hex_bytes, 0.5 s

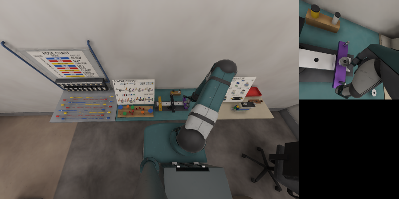R 383 927 437, -18 93 -31, 48 36 80, 30, tips 15 15 125, 14 78 125, 6 43 74. Head 0 62. Camera 1037, 0 88 47, 100 0 0

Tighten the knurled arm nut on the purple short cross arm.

92377E82E7EF7CB74FB1880080080080382080E800800800800800
